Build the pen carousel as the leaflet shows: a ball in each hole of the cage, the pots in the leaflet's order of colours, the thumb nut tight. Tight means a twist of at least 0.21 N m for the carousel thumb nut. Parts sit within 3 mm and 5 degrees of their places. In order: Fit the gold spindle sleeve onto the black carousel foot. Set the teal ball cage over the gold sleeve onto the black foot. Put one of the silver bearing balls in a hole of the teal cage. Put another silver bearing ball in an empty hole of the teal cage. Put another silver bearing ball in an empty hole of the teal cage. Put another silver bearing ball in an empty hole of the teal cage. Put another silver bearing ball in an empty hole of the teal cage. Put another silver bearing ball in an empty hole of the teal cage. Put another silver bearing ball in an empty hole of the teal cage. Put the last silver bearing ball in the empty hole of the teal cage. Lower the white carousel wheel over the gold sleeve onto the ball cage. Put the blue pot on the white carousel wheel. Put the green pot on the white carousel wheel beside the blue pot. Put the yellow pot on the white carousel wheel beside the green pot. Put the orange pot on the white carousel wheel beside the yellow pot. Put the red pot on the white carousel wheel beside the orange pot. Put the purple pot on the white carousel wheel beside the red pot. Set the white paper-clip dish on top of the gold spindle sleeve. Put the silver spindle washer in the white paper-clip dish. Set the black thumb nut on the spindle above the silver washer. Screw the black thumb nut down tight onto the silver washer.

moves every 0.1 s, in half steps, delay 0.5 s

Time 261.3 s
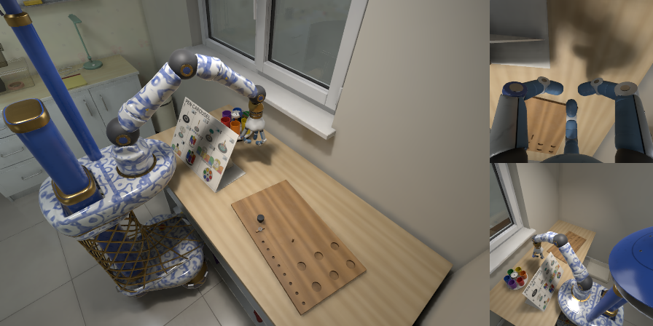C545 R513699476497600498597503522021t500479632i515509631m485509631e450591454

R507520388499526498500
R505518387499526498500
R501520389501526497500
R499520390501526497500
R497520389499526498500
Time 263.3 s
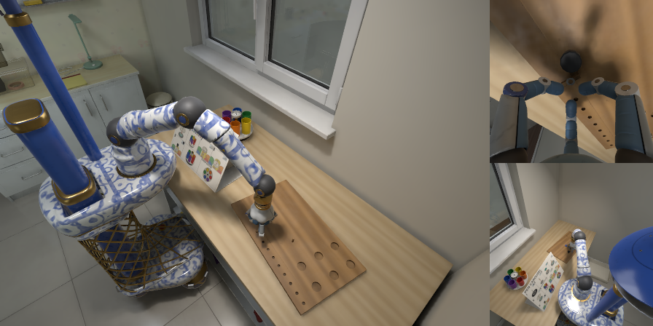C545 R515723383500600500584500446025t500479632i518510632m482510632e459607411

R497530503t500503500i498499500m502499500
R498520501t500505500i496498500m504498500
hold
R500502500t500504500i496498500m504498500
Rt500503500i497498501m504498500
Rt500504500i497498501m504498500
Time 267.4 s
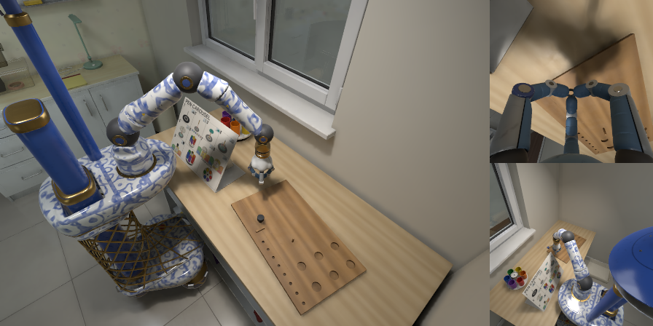C545 R517710440500600500584500446009t500487632i511506632m489507633e455594444

R478484607
R475482606
R473482605
R470480604
R468480605
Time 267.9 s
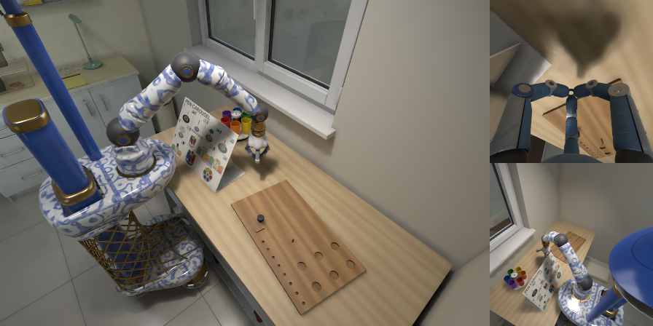C545 R513706469500600500584500446009t500487632i511506632m489507633e450592458

R467480601
R464480600
R462480601
R462478601
R459478600
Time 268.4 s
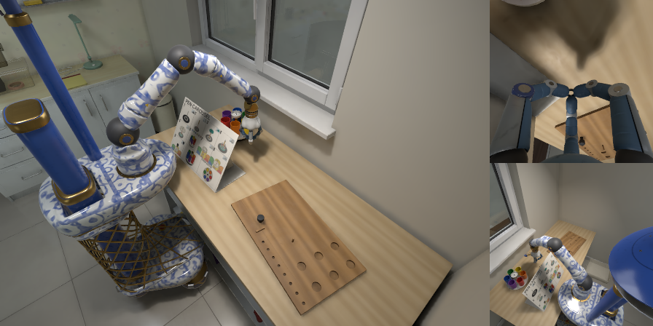C545 R506701497500600500584500446009t500487632i511506632m489507633e443592471

R459478598
R461480592
R466486584
R474500561
R485512537
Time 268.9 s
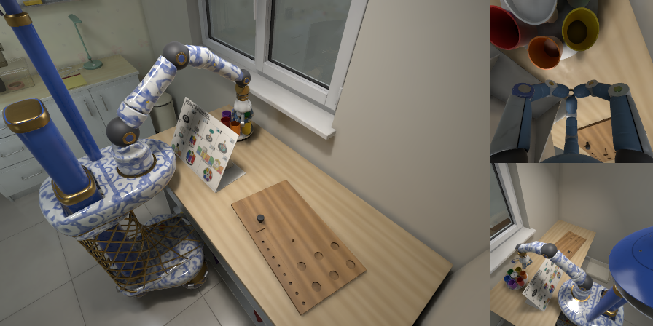C545 R496696523500600500584499446009t500487632i511506632m489507633e436594483

R494510516
hold
hold
hold
R502508510i498497497m502496498
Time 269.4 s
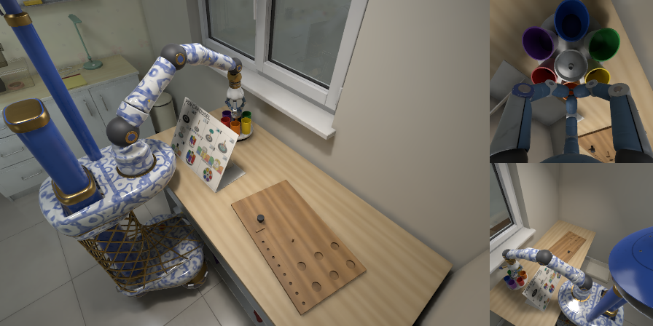C545 R488694542500600500584499446009t500487632i511506632m489507633e432599492

R504516520
R506518524
R505516522
R504514514
R500512506i497500499
R500510500
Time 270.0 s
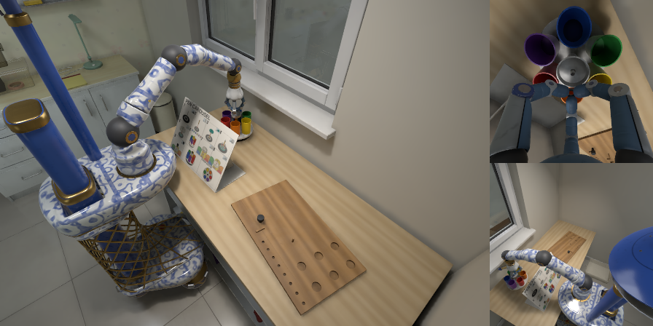C545 R488696544500600500584500446009t500487632i511506632m489507633e433602493

R499508498t500502498i500501501m502498499
R500510500
R500510500i501501501
hold
hold
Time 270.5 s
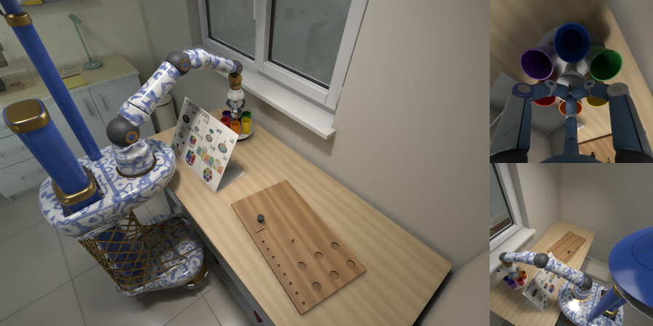C545 R489700548500600500584500446007t500487632i508504629m489506633e434606495

hold
Rt500501499m501499499
R500498500t500501500m501500500
Rt500499500i501500500m499501500
Rt500498500i502501500m498501500
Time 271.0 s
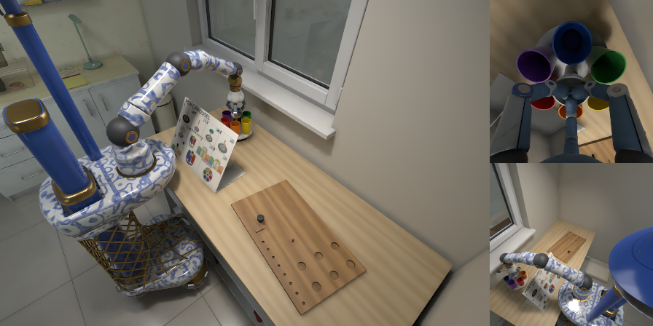C545 R489702548500600500584500446008t500487632i509505630m489506633e435607496

Rt500497500i503501500m497501500
Rt500494500i505503501m495503500
Ri506503501m495503500
Ri505503502
hold
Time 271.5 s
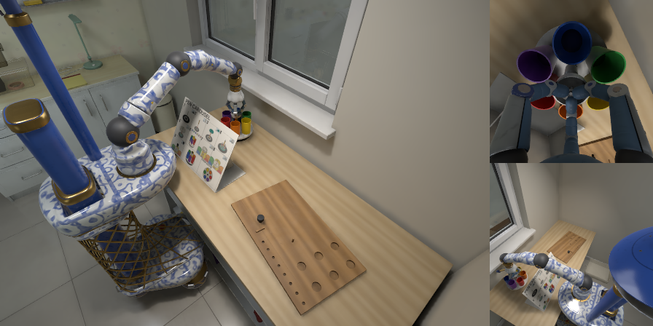C545 R489701548500600500584500446009t500487632i509505630m489507633e435607496

Ri502501501
Rt500499501
hold
hold
R500500500
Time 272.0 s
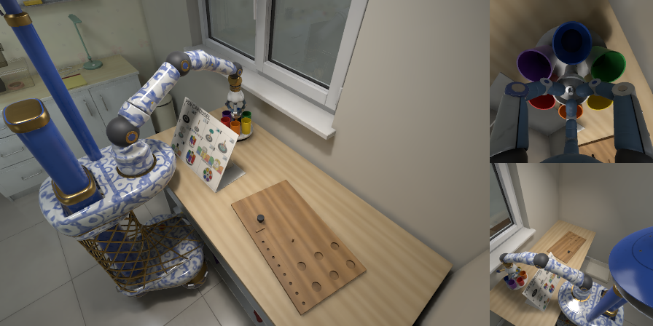C545 R489701548500600500584500446022t500481632i516509632m483510633e435607496

R500494500
R500480500
R502468495500498500500
R504468483500492500500
R510478463500484500500t500495500i505503500m496502500
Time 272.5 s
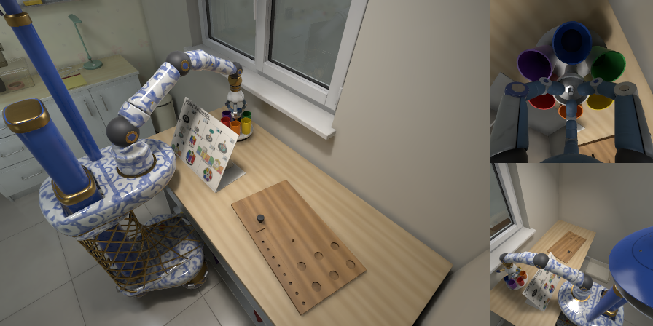C545 R489701548500600500584500446023t500480633i517510632m483510633e435607496

R520488435500476500500t500492500i507504500m493504500
R529496414500470500500
R534504401500468500500e525464442
R537512398498468501500i502501500
R537518398498470501500
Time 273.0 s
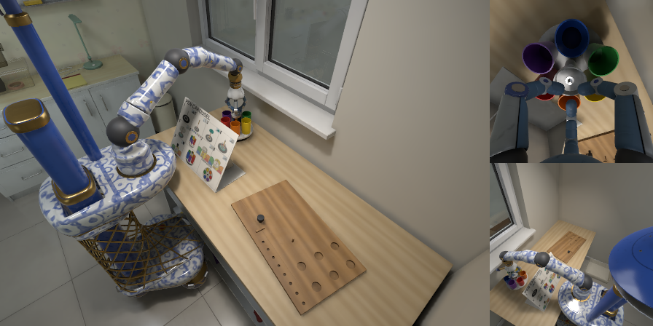C545 R490695544501600500587500451025t500479633i518510632m482511633e434602492

R538520399498472501500
R538520399500472500500
R538522399500472500500
R538522399500472500500
R537522402500472500500
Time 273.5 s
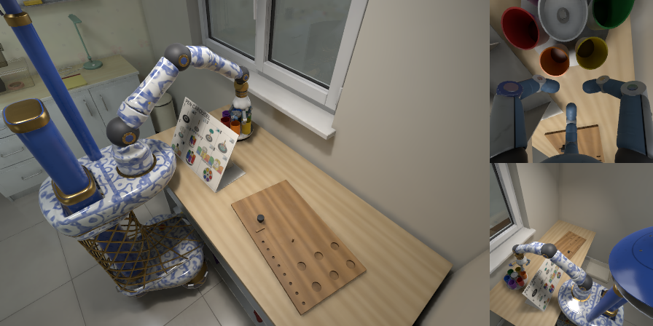C545 R499697519500600500597500477040t500472633i524514632m476514633e440594478

R537524398497472499500
R535524398497472499500
R534522401500474500500
R533522397500472500500
R530520396500472500500
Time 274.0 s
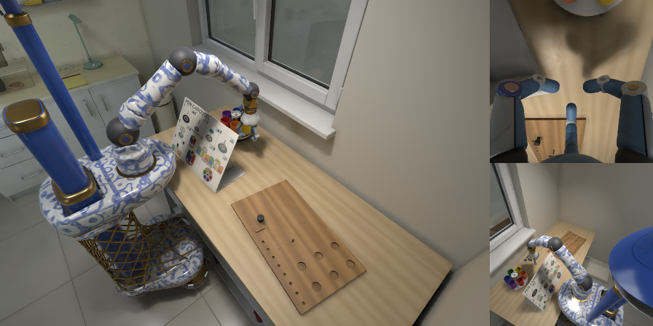C545 R509703493500600501600500503040t500472633i524514632m476514633e448593465

R526520396500472500500
R523518395499472498500
R519518395499470498500
R513516392497470499500
R506516391498470501500
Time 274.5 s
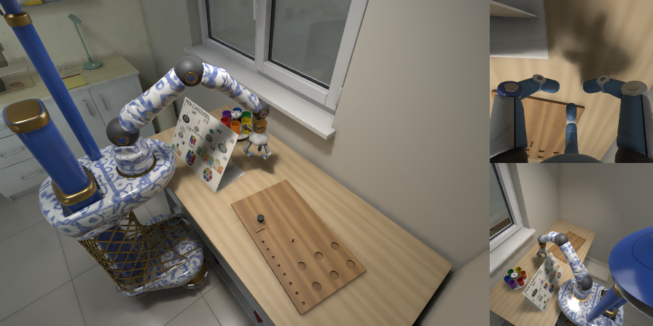C545 R517709466500600500596500529040t500472633i524514632m476514633e455596450

R500512392500468500500
R495510391500468500500
R491510391500468500500
R485508393500468500500
R480506391497468499500
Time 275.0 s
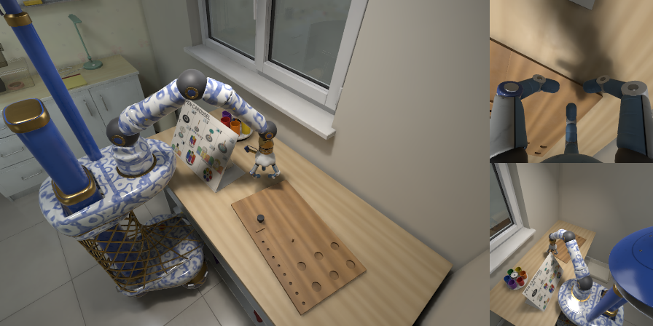C545 R521714437500600500584500554040t500472633i524514632m476514633e459599433

R480506400497468499500
R483508418500472500500
R487512438500478500500
R490518461498488501500
R495518483
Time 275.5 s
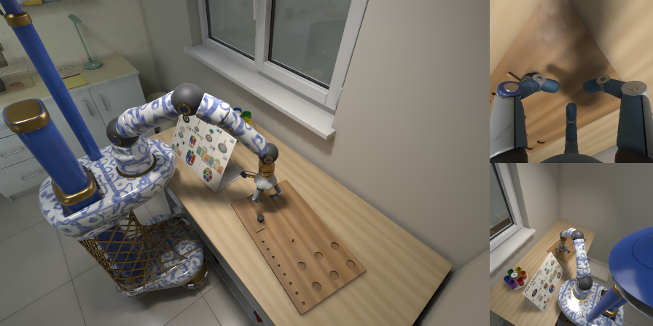C545 R518716409500600500564500577040t500472633i524514632m476514633e456601415

hold
R499502498
hold
hold
R500516500
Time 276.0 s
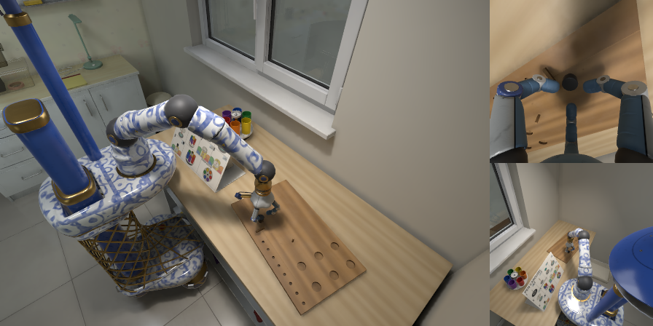C545 R515720394500600500551500586040t500472633i524514632m476514633e455604406

R500532500
R503540501
R503536501t500504500i498499500m503499500
R500524500t500506500i496498500m504497500
Rt500506500i496498500m504497500
R500502500i496498500m504497500
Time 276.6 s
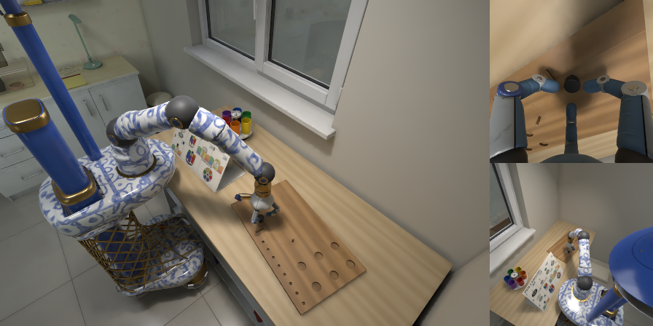C545 R515723394500600500551500586040t500472633i524514632m476514633e456606406

Rt500503500i496498500m505498500
Ri496498500m505498500
Rt500500499i500500501m505498500
Rt500503497i494496496m506496496
Rt500508494i488493491m512493491
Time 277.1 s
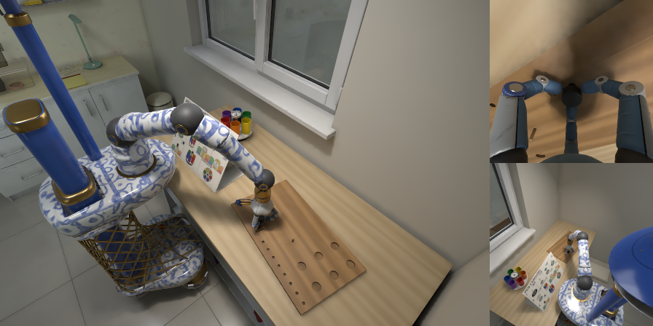C545 R515729394500600500551500586031t500478633i521512632m479512633e458609405

Ri486493491
Ri488494492
R500496500t500507497i488494493
R500482500
R498466501e484478494
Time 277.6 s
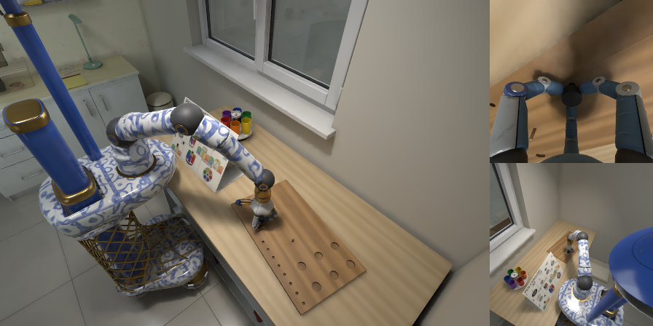C545 R515729394500600500551500586025t500479632i519510632m483510633e458609405

R499456503500498500500e482474494
R500454506500494500500e484472503
R501464519500486500500
R502476532500476500500
R504480546500468500500
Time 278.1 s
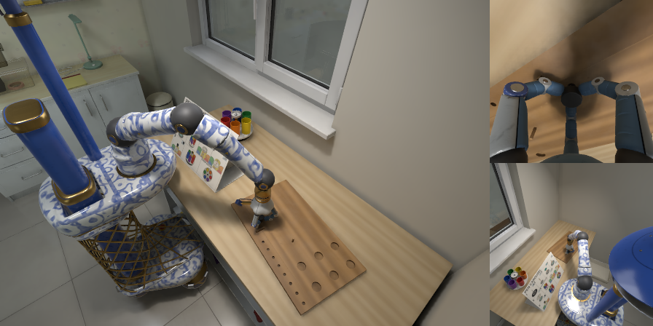C545 R515727394500600500551500586024t500480631i518510631m483509632e456607405

R503482559501464502500
R505482568501462502500
R507484573500460500500
R506486576500460500500
R504486576500462500500
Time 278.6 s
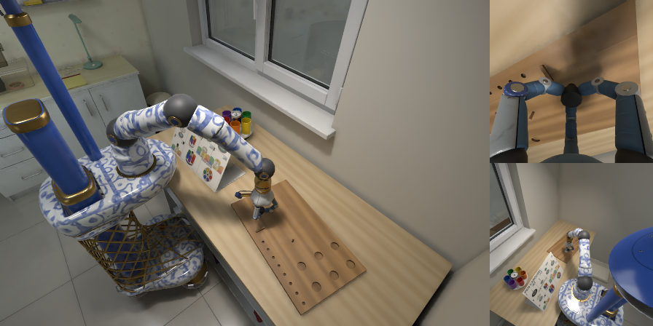C545 R516718399500600500539500592024t500480632i518510631m483509632e454601407

R502486577502462499500
R502484577502460499500
R502484577500460500500
R500486578500462500500
R498486579500462500500
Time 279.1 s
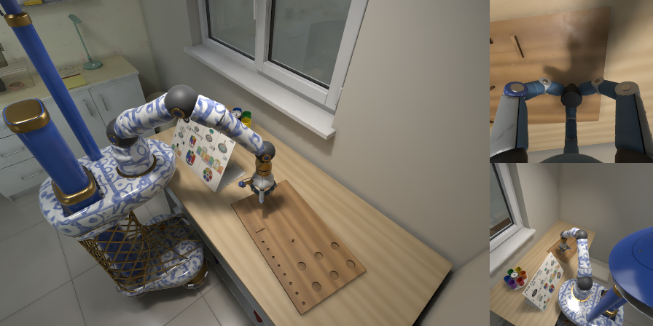C545 R517713418500600500505500600024t500480632i518510631m483509632e454598414

R498484577500462500500
R496484578500460500500
R493484577500460500500
R491484577501462502500
R491484577500462500500
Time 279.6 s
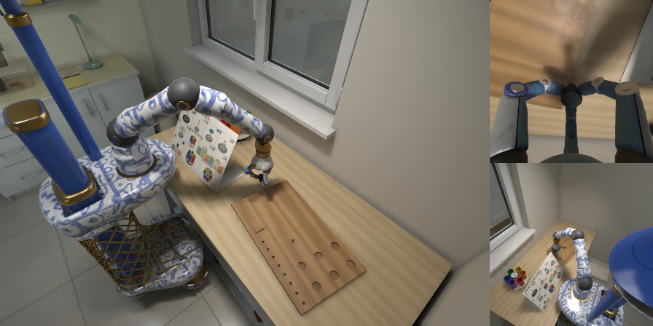C545 R517710439501600500469500595024t500480632i518510631m483509632e455596422

R488484575500462500500
R485484578500460500500
R484482576500460500500
R482484575500462500500
R479482574500462500500
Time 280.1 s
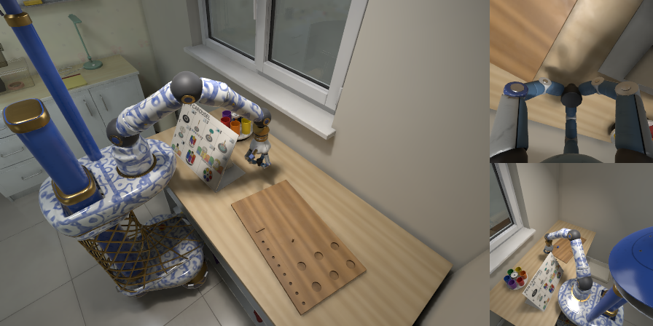C545 R516705459500600500437500578024t500480632i518510631m483509632e456596430

R479482574500460500500
R478482572500462500500
R476484573501462502500
R476484573501460502500i489493493
R476482571502460499500
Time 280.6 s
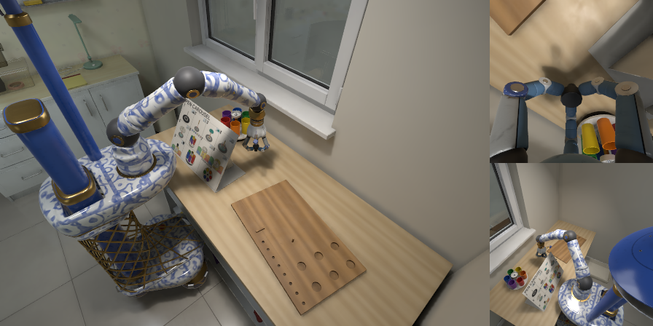C545 R512701479500600500414500551024t500480632i518510631m483509632e456596438

R473482570502462499500i488493492m512494492
R473482570500462500500i489494493m511494493e503510529
R473484570500462500500
R472486568500460500500i488493492m511494492
R470484567500460500500
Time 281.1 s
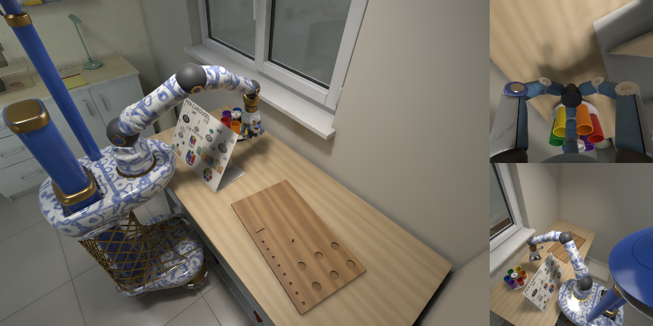C545 R506697499500600500401500516024t500480632i518510631m483509632e456597446

R470484567500462500500
R471486564500462500500t500509495i486492491m513493491
R471486564502462499500t500507496i489494493m510494493
R471488564502462499500
R470490563500460500500
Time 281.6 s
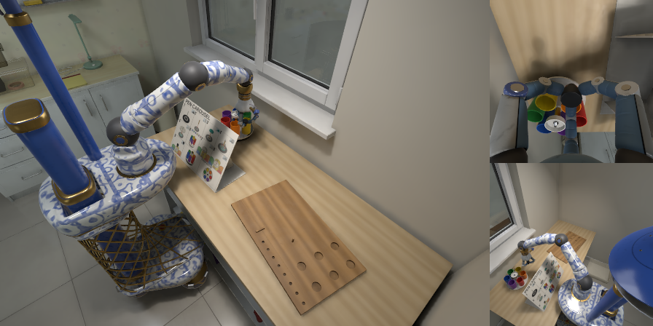C545 R498692517500600500402500480024t500480632i518509631m484509631e456599455

R471492560500460500500t500508496i487493492m512494492
R472494557500462500500i488493493m511494493
R477498549502466499500t500509495i486492491m513493491
R481504538502472499500t500510494i485491490m514492490
R489512524500482500500t500511494i484491489m515492489
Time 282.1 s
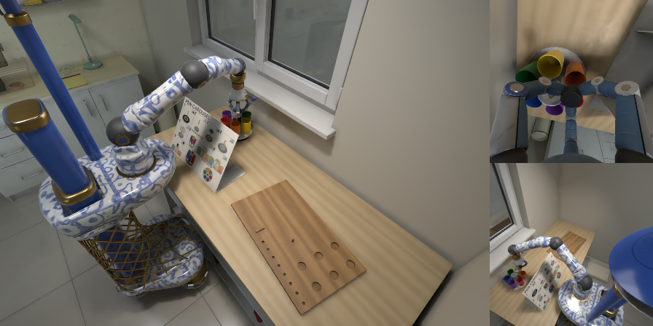C545 R491689534500600500415500447024t500479632i518509631m483509631e455603466

R492516516t500507496i488494493m511494493
R496512510i489494494m510495494
hold
Ri489494493
hold
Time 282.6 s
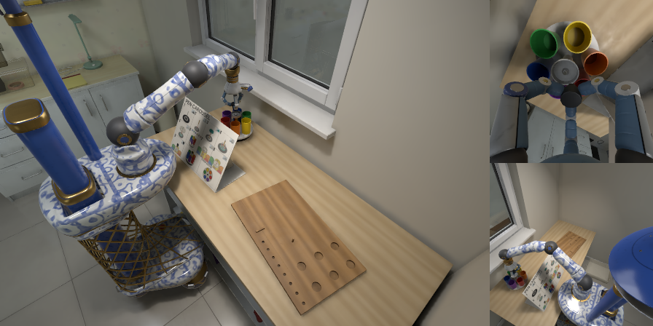C545 R484689547500600500435500424023t500480632i518509631m484508631e454608474

R502500499
R510506498
R518514497500498500500
R521518498
R521518498
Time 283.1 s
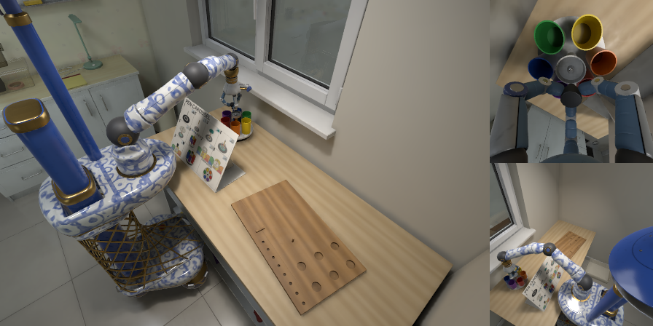C545 R484691549500600500437500423024t500479632i518509632m483509631e454609476

R513516499
R504514498
R500512500
R500510500
R500510500
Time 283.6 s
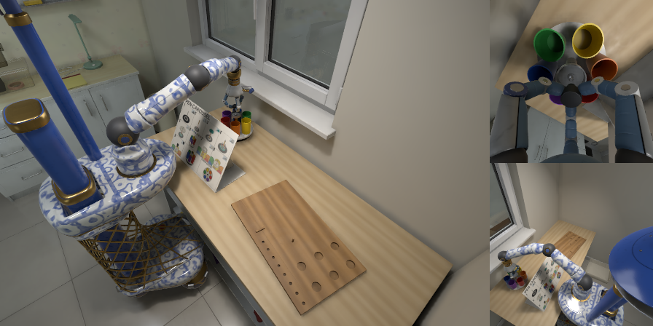C545 R488694548500600500437500422024t500479632i518509632m483509631e455613476

R500510500
R500508500
R500508500t500508496i488493492m511494493
Rt500509495i486492491m512493492
Rt500510495i485491490m514492491
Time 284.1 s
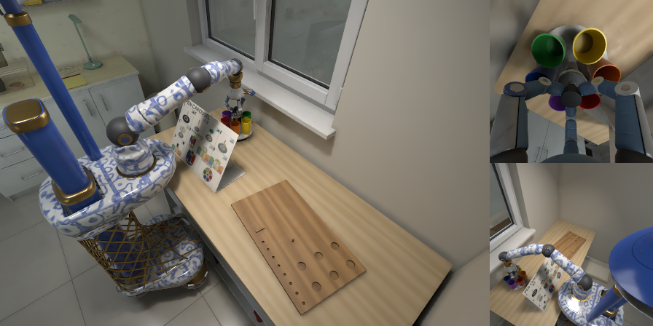C545 R489698548500600500437500422024t500479632i518509632m483509631e456614477

Rt500511494i484491489m514492491
hold
R500506500500504500500
R500506500500516500500
R498504501500534500500
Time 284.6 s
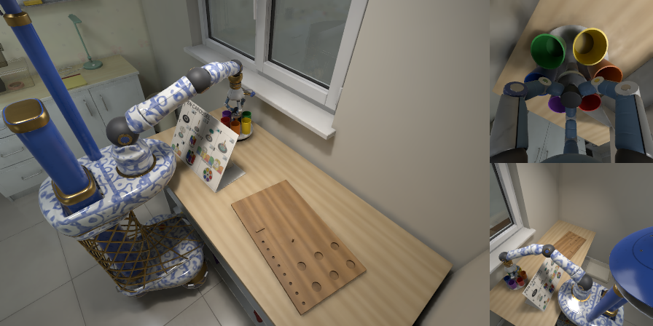C545 R489698548500600500437500422023t500480631i518509631m484508631e456615477

R498504501500566500500e497498503
R498504501500596500500
R500504500501610502500
R498504501501612502500
R498504501500612500500
R498504501500612500500
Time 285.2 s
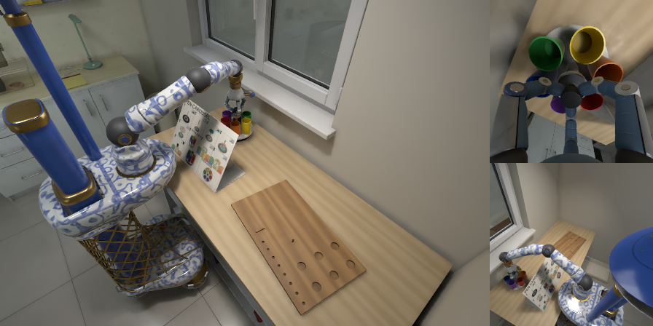C545 R489698548500600501424501435023t500480631i518509631m484508630e455614477

R500502500500612500500
R500498500501610502500
R500498500501610502500
R500498500500612500500
R500498500500612500500
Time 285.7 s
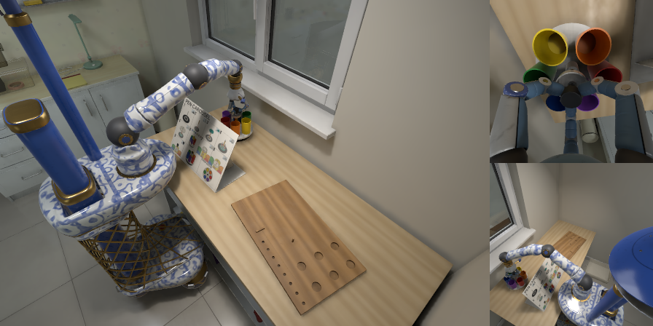C545 R488699548500600500404500528023t500480631i518509631m484508631e452611480

R498498501500610500500e490494508
R498500501501610502500
R500500500501610502500
R498500501500610500500
R498500501500612500500
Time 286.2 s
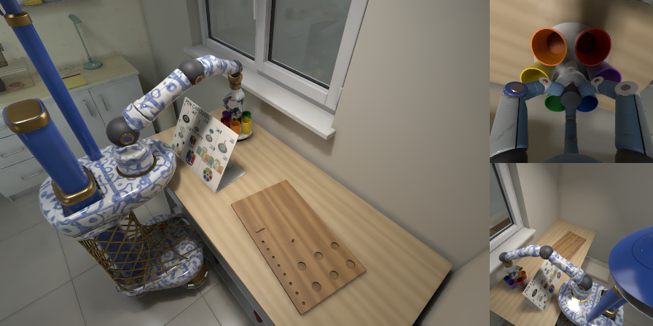C545 R489699548500600500474500597023t500480631i518509631m484508631e447608483

R498498501502612499500
R499498503500610500500
R499500503501610502500
R499500503501612502500
R498500501500612500500
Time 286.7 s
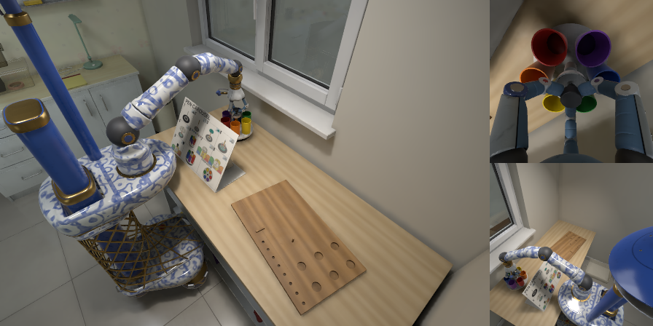C545 R489699548500600500569500573023t500480631i518509631m483508631e444606487

R497500503500610500500
R499500503500610500500
R499500503500610500500
R497500503500612500500
R497500503500610500500
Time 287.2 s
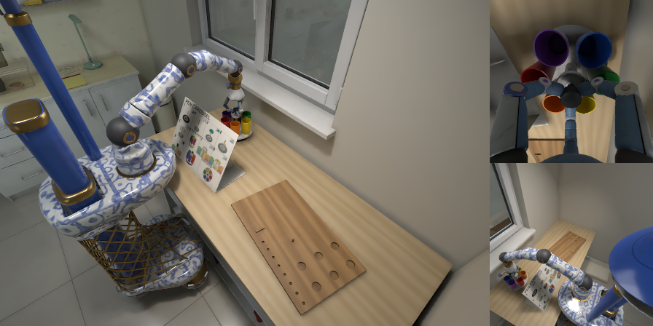C545 R489699548500600500598500478023t500480632i518509631m483508631e439605491

R499500503500612500500
R498500501501612502500
R496500502501610502500
R496502502500604500500
R498502501500566500500
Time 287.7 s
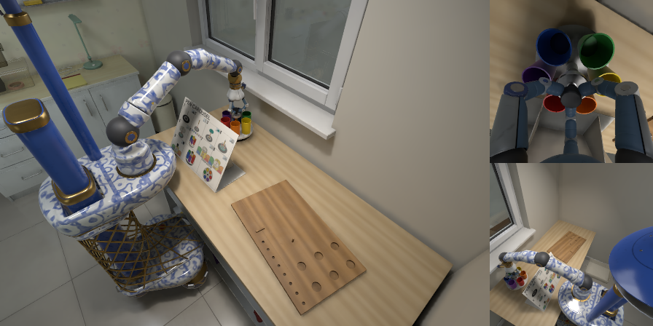C545 R489699548500600500533500406023t500480632i518509631m483508631e434606495

R499500503500524500500
R499500503
hold
Rt500509495i488493493m511494494
R499502503t500503498i495497498m504498498
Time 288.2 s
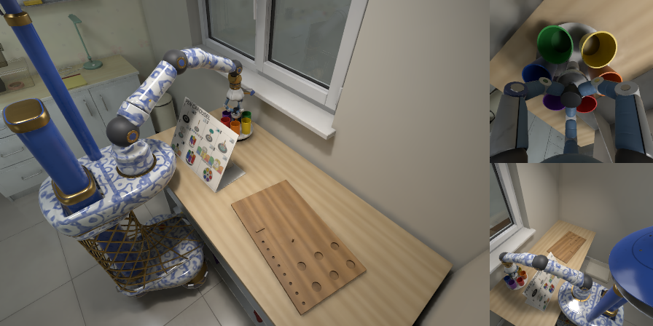C545 R489699548500600501441501419023t500480632i518509631m484509631e430606498

Rt500499500i500500501m499500500
R499500503500486500500i501500500
R499498503500468500500t500498500i500500499m499500499
R498498501500434500500t500497500i501500499m498501499
R500498500500404500500t500497500
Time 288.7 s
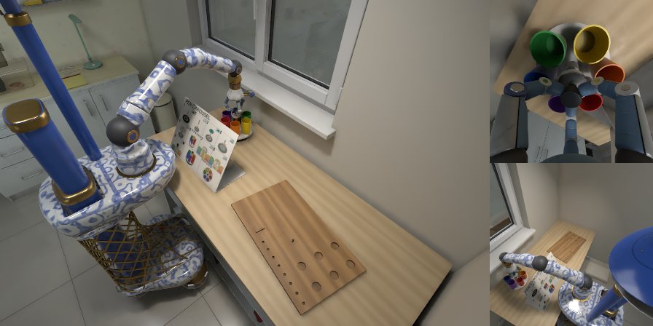C545 R489699548500600501437501423023t500480632i518509631m483509632e430606499

R500500500500388500500i501498498m498501500e522498480
R502500499499386498500
R502498499499386498500t500499500
R500498500500388500500
R502500499500388500500i499500500
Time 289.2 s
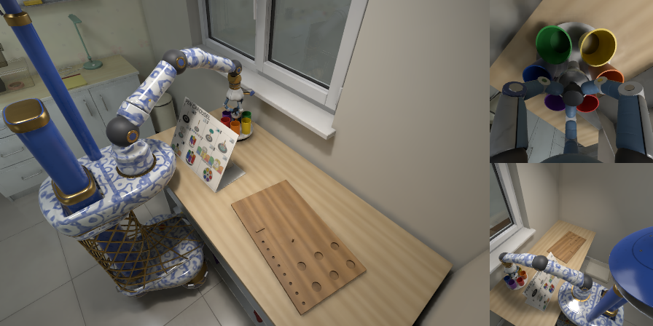C545 R488698548500600501466501406030t500477632i521513632m482510631e432606497

R501500497500388500500i499500501
R500500500500390500500m501501500
R500500500500388500500
R502500499500388500500
R502498499500388500500
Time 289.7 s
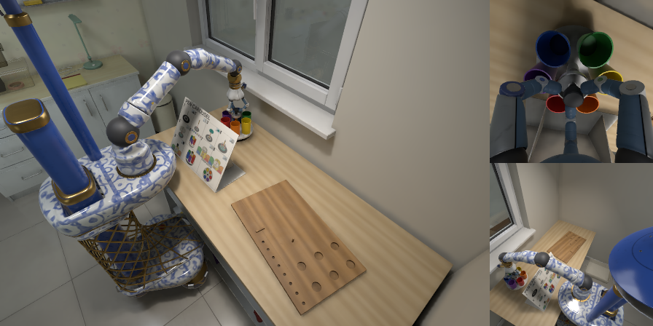C545 R488698549500600500564500423032t500475632i522511630m479510631e437605493

R500498500500388500500e522504480
R500500500500388500500
R502500499500388500500
R500500500500390500500m499500500
R500500500499388498500i500501500m499501500
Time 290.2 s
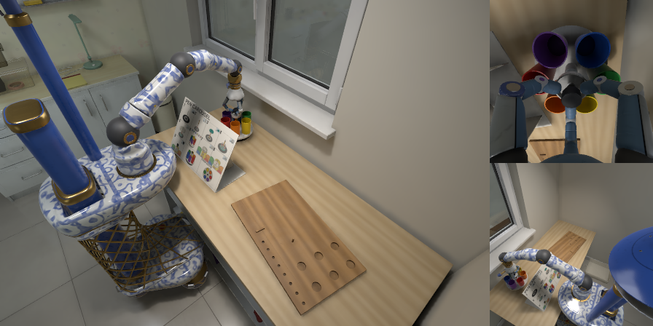C545 R489699548500600500599500515032t500475632i521511631m479511632e441606489

R499500498499388498500t500500501i501501501m499501501
R499500498500388500500i501502501m499501501
R502500499500388500500i501501501
R502500499500388500500
R500500500500390500500
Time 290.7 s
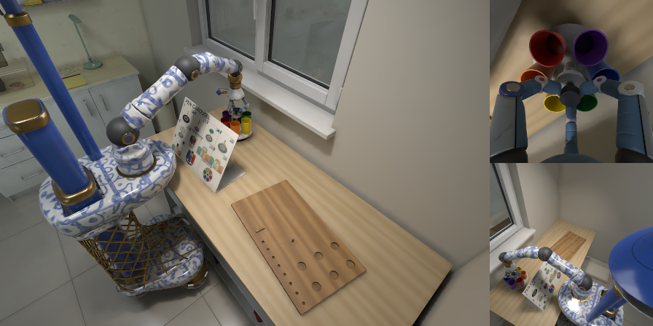C545 R488698549500600500539500592032t500475632i521511631m479511632e446607485

R500498500499388498500e520514485
R500500500499388498500t500503500i498499500m502499500
R500500500500390500500t500505500i496498500m504498500
R500500500500396500500t500505500m504498500
R501500497499432498500t500504500i500500501m504498500
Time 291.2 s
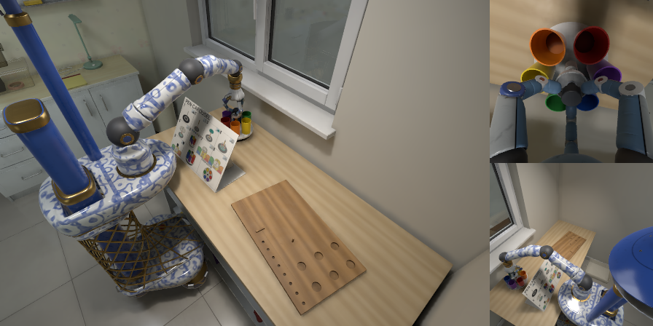C545 R489699548500600501441499580034t500475633i522512632m478512632e450609481

R502500499499482498500t500499500i501500500m504498500
R500500500500540500500t500502497i494496496m507497496
R498500501501584502500t500506496i488493493m511494493
R499500498501604502500t500509494i486492491m513492490
R500498500500606500500t500510494i485492490m513491490
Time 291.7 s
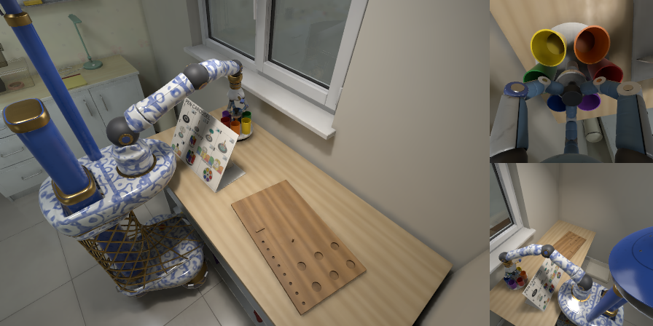C545 R488699548500600501400500496027t500479633i519512633m481511633e454612478

R500498500500606500500t500510494i484492490m515491489
R500498500500606500500t500511494i483491489
R500498500500608500500i483492489m515491489
R498498501500608500500
R498498501503606501500
